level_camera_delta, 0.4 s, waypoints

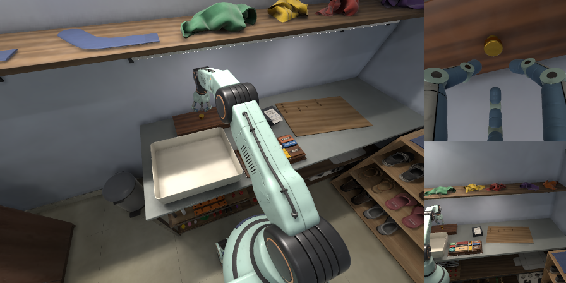R -68 621 733, -9 96 26, -89 -19 42, 44, tips 0 -30 147, 26 15 147, -26 15 147. Base. Head -18 53. Camera 765, 0 80 61, 100 0 0

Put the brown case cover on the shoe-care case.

R500500500500500500501t500500499i500500500m500500500 B500507500
